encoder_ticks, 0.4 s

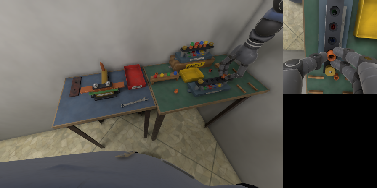R joints 126 49 -125 113 -75 18 120, 706 -340 119, 1 0 -100, 88 48 1, 8, tips 0 -16 176, 15 16 178, -15 13 178. Torso joints 548. Base. Camera 127 13 555, 57 16 -80, 27 -96 -1
3481,2605,627,3330,1196,2250,3419,8,0,-16,176,15,16,178,-15,13,178,548,0,0,2048

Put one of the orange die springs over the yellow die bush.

3484,2597,624,3353,1192,2204,3445,0,0,-7,172,15,9,175,-15,6,175,548,0,0,2048
